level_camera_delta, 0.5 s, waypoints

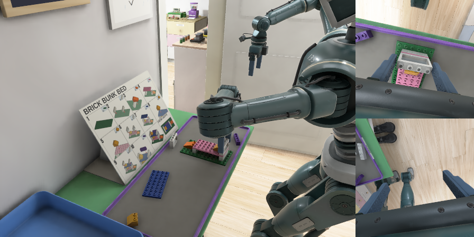R 362 445 1265, 0 100 0, 50 0 86, 110. L 173 605 874, 1 100 -2, -46 -1 -89, 71. Base. Camera 675, 0 49 87, 100 1 0

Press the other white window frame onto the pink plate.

R500500500 L490470505500500500500 B500500500
